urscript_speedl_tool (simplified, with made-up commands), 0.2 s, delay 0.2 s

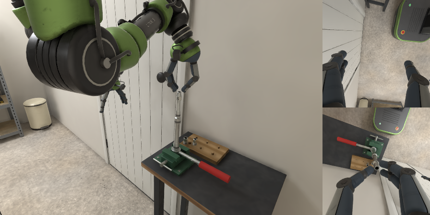R 65 175 569, -7 100 5, -94 -9 33, 13, tips 0 -14 145, 12 15 146, -12 15 147. L -242 370 862, 0 100 0, -61 0 -80, 126, tips 0 75 145, 12 -74 147, -12 -74 147. Base. Camera 485, 1 40 92, 100 -1 0

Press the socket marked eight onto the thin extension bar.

right: speedl(in_tool([0.202, 0.051, -0.002, 0.00, 0.00, 0.00]), a=5)
right: rq_move(176)
right: set_thumb([0.000, 0.000, 0.000])
right: set_index([0.000, 0.000, 0.000])
right: set_middle([0.000, 0.000, 0.000])
left: speedl(in_tool([0.000, 0.000, 0.000, 0.00, 0.00, 0.00]), a=5)
left: rq_move(0)
left: set_thumb([0.000, 0.000, 0.000])
left: set_index([0.000, 0.000, 0.000])
left: set_middle([0.000, 0.000, 0.000])
set_base([0.000, 0.000, 0.00])
